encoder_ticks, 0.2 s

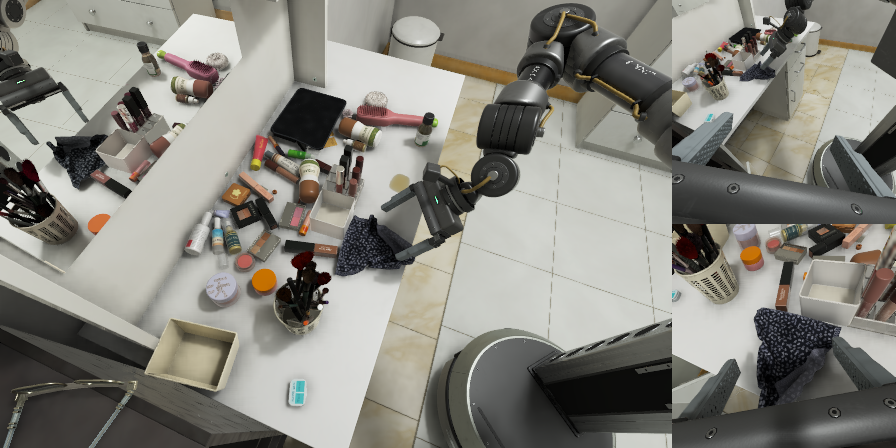R joints 115 105 -132 140 -40 -49 -64, 387 -511 77, 70 -20 -68, -28 -96 0, 104. L joints 92 30 -70 97 -59 39 -130, 487 15 309, -30 -80 -53, -84 48 -25, 110. Torso joints 724. Camera 658 -265 663, -25 -45 -86, -90 44 3
3354,3248,548,3638,1597,1493,1319,104,3095,2388,1254,3150,1374,2492,568,110,724

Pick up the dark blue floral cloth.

3368,3228,495,3600,1665,1497,1274,95,3095,2387,1253,3148,1374,2492,566,110,724
